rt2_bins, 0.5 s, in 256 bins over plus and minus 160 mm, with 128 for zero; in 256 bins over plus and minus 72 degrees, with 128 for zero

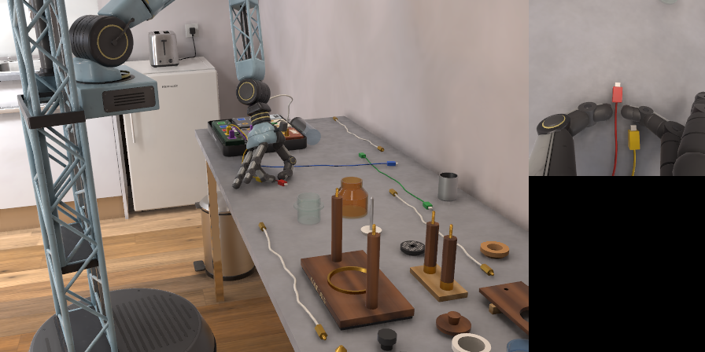R 482 -209 8, 1 -51 -86, -98 -18 10, 12, tips 0 -19 158, 30 125 157, 0 16 160, -30 125 157. Base. Camera -250 -1659 599, 41 85 -33, 90 -44 -3

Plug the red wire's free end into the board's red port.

0 128 128 128 128 128 128 255 128 132 128 128 128 128 128 121 128 128 128 128 128 128 128
